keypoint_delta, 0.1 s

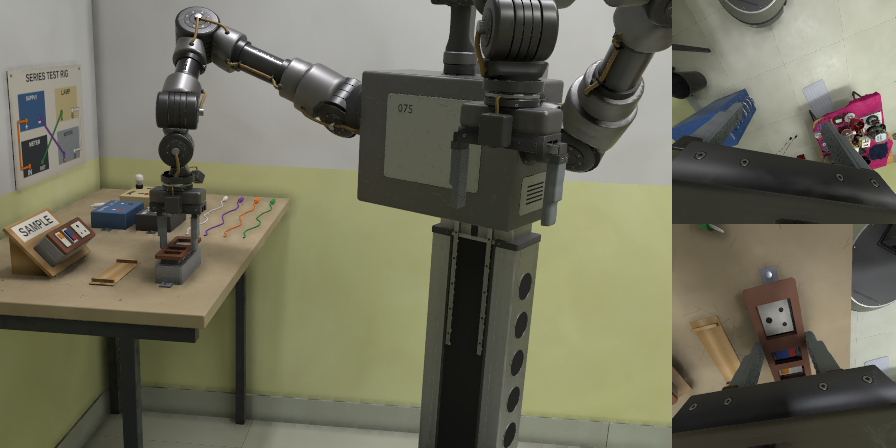R -324 456 1533, 0 100 0, 99 0 -10, 57. L 208 199 872, 0 100 0, 77 0 -64, 110. Base. Camera 523, 1 25 97, 100 -3 0

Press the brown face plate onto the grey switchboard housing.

R498502501510501499491501501 L500500500 B500500500
